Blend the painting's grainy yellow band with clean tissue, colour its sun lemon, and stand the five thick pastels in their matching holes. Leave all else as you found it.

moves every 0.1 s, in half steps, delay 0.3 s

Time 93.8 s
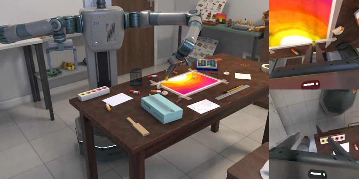C525 R397644614500600500596500528128e317594637 L553672661466582545420500440014e599590707

L545506534
L575506557
L594504573
L601504577
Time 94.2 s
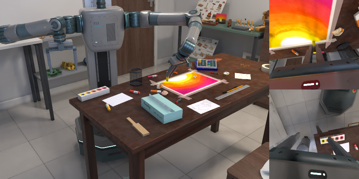C525 R397644614500600500596500528128e317594637 L554673660465582546420499440014e600591709

L603504578
L601504577
L600504579
L602504580
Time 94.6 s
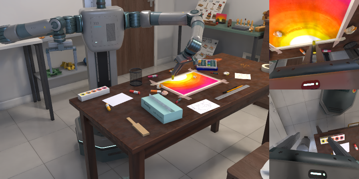C525 R397644614500600500596500528128e317594637 L570673672464582545420498440015e605592722

L603504578
L570502551
L510502506
L454502465
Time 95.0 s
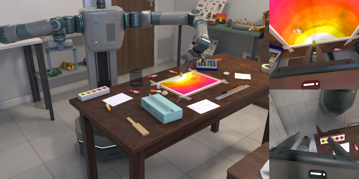C525 R397644614500600500596500528128e317594637 L583673682465582545420498440014e608594735

L415502437
L398502424
L392502424
L392502424
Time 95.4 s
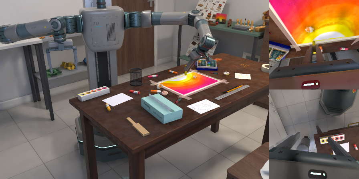C525 R398644614500600500596500528128e318594637 L586673683466582546420500440014e608594732

L390502423
L392502424
L395502423
L431500450
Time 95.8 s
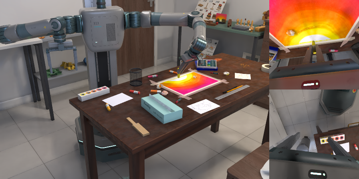C525 R397644614500600500596500528128e318594637 L570673671466582546419501441014e604595719

L492500493
L550500537
L587502564
L600502575
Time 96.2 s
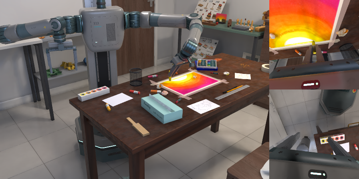C525 R397644614500600500596500528128e318594637 L556673660467582547419501441014e600596709

L601502577
L601502577
L603504578
L603502578
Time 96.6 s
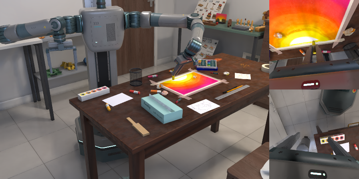C525 R397644614500600500596500528128e317594637 L568673668465582545420499440014e605597722

L603502576
L569502550
L507502503
L447502458
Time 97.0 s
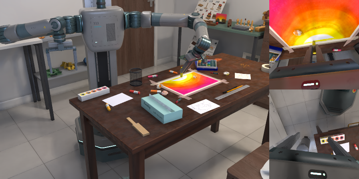C525 R397644614500600500596500528128e317594637 L584673680465582545420498440014e608598734

L407502430
L386502417
L380500415
L380500415
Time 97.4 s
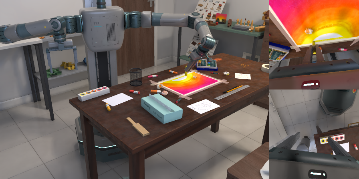C525 R398644614500600500596500528128e318594637 L586673681466582546420500440014e607599731

L382500416
L403500430
L436500454
hold
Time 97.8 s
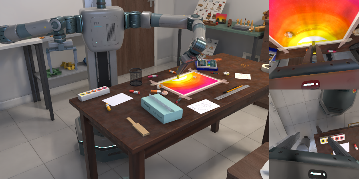C525 R397644614500600500596500528128e318594637 L568674667466582546420500441014e603600717

hold
L496500500
hold
hold
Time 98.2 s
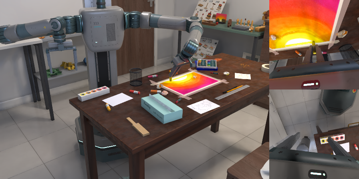C525 R397644614500600500596500528128e318594637 L558674660466582546420500441014e601601710

L520500516
L553502542
L586502565
L606502580
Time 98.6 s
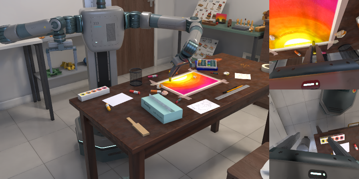C525 R397644614500600500596500528128e317594637 L558674660466582546420500440014e601601710

L613502586
L613502586
L613502586
L613502584
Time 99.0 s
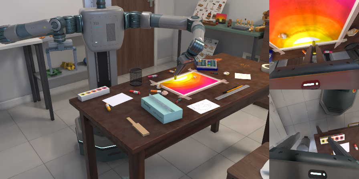C525 R397644614500600500596500528128e317594637 L572674670465582545420498440014e605602723

L575502555
L509502504
L444500457
L402500426
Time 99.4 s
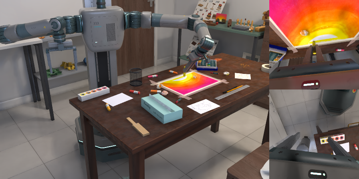C525 R397644614500600500596500528128e317594637 L589674682464582545420498440014e608602735

L383500414
L377500412
L377500412
L381500413
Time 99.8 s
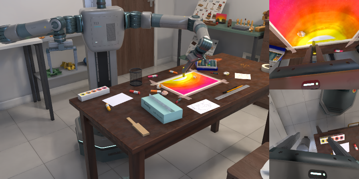C525 R398644614500600500596500528128e318594637 L579674674466582546419501441014e606603726

L422500442
L492500493
L557500541
L599502572
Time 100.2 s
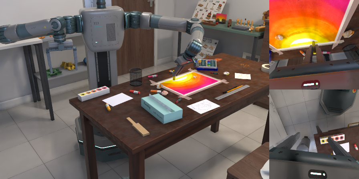C525 R397644614500600500596500528128e318594637 L561674660466582546419500441014e601605712

L611502584
L614502587
L615502585
L613502584
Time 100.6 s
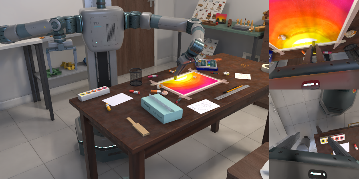C525 R397644614500600500596500528128e317594637 L572674668465582545420499440014e605605721

L577502555
L512502507
L449502461
L408500432
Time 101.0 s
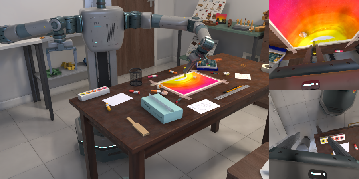C525 R397644614500600500596500528128e317594637 L589674680464582545420498440014e608605734

L392500420
L387500420
L389500421
L391500421
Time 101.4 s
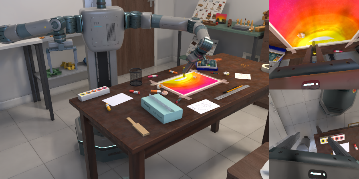C525 R397644614500600500596500528128e318594637 L577674671466582546420500441014e606606726

L427500446
L492500493
L552500537
L590502567
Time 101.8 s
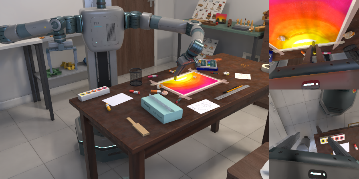C525 R397644614500600500596500528128e318594637 L563674660466582546419500441014e601609713

L602502576
L605502579
L605502577
L603502576
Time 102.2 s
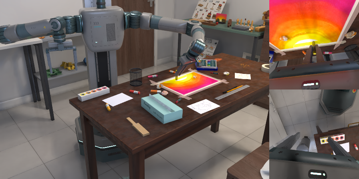C525 R397644614500600500596500528128e317594637 L573674667465582545420499440014e604609721

L567502549
L504502501
L443502454
L399502423
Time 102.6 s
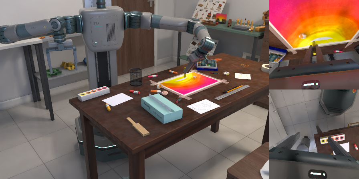C525 R397644614500600500596500528128e317594637 L588674678465582545420499440014e607608732

L382500412
L376500409
L398500426
L433500453
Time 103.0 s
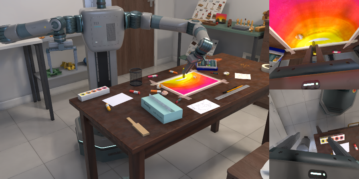C525 R398644614500600500596500528128e318594637 L578674669466582546420501441014e605610723

L466500478
hold
hold
hold
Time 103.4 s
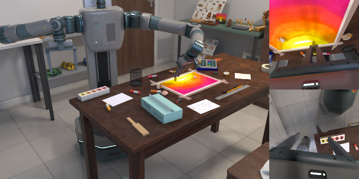C525 R397644614500600500596500528128e318594637 L565674660466582546420500441014e601612713

hold
L520500516
L555502541
L589502564
L608504580
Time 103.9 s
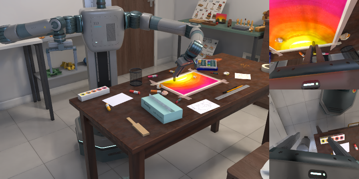C525 R397644614500600500596500528128e317594637 L565674660466582546420500440014e601612713

L615502585
L615502585
L581502557
L517502511
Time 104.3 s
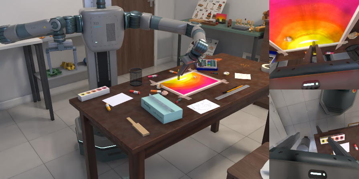C525 R397644614500600500596500528128e317594637 L577674668464582545420498440014e605611724

L461502468
L425502443
L413502436
L409500435
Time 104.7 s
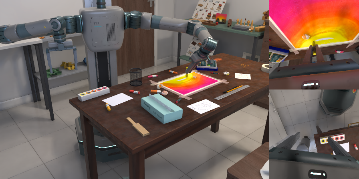C525 R398644614500600500596500528128e318594637 L587674675465582546420500440014e606611728

L410500438
L413502436
L447502460
L504502501
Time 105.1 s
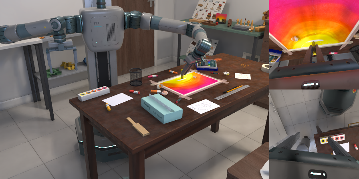C525 R397644614500600500596500528128e318594637 L576674666466582546420500440014e603613718

L557502541
L594500568
L608500580
L612500582
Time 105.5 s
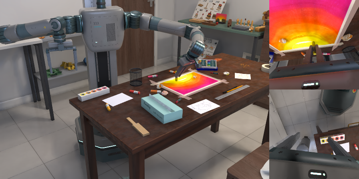C525 R397645614500600500596500528128e317594637 L569675660466582546420500441014e602614716

L576502553
L510502506
L450502462
L412502434
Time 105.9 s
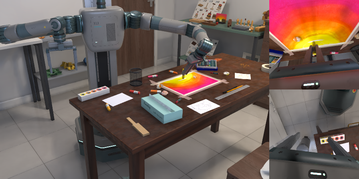C525 R397644614500600500596500528128e317594637 L585675672465582545420499440014e606612727

L398500424
L397500424
L432500448
L490500492
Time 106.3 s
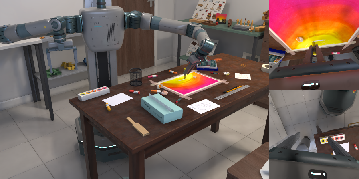C525 R397644614500600500596500528128e318594637 L580675667466582546420500440014e603614720

L545500533
L578500558
L588500566
L591500565
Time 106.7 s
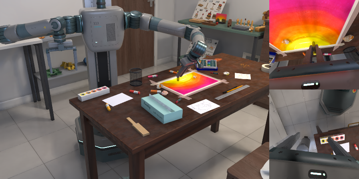C525 R397645614500600500596500528128e318594637 L572675660466582546419500441014e601616716

L559502542
L507502503
L460504470
L432502448
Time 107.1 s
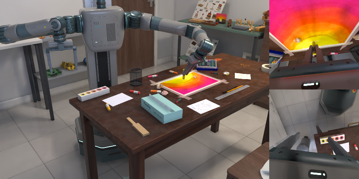C525 R397644614500600500596500528128e317594637 L585675670465582545420499440014e605614725

L422502442
L424502443
L452502464
L497502497
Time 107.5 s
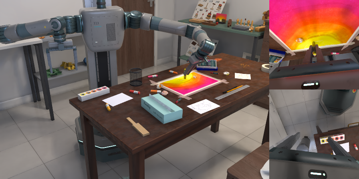C525 R397644614500600500596500528128e318594637 L581675666466582546420501441014e602616719

L537502527
L562502545
L558502544
L540502530
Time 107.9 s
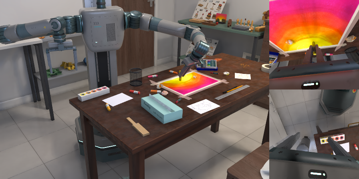C525 R397644614500600500596500528128e318594637 L575675661466582546420500441014e601617716

hold
hold
hold
hold
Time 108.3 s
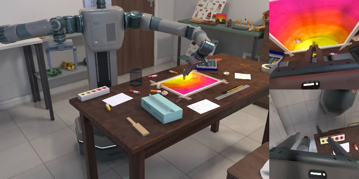C525 R397644614500600500596500528128e317594637 L584675667465582545420499440014e603616721

L506488528e510478523
L514478553e519456544
L519474574e524450565
L520480581e521464568
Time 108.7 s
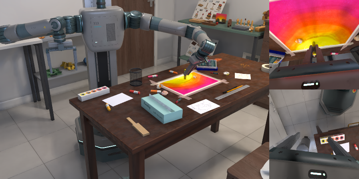C525 R397644614500600500596500528128e318594637 L584675668466582546420499440014e604615722

L518492576e515478566
L517502567
L512510552
L508514540
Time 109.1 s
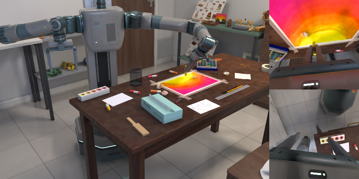C525 R397644614500600500596500528128e318594637 L587672680466582545420500440014e607609734

L505510526
hold
L500500504
hold
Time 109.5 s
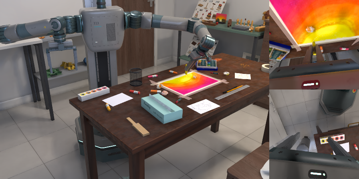C525 R397644614500600500596500528128e317594637 L589674687466582545420499440014e608608740

hold
L499500502
L499506502
L499508502
L497508501
L483508489
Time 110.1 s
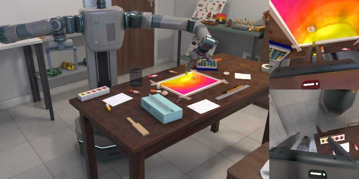C525 R397644614500600500596500528128e318594637 L590674687466582545420500440014e608608741

L455506468
L426504448
L407504434
L399502429
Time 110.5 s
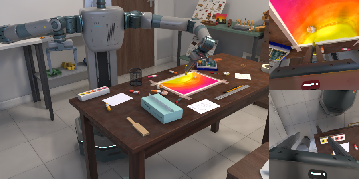C525 R397644614500600500596500528128e318594637 L588675686466582546420500440014e608609739

L397502428
L396502430
L398502431
L401502430
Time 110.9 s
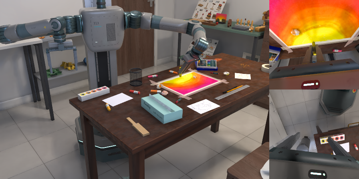C525 R397644614500600500596500528128e318594637 L574675675466582546419500441014e606612728

L401502428
L436502454
L494502498
L551502539
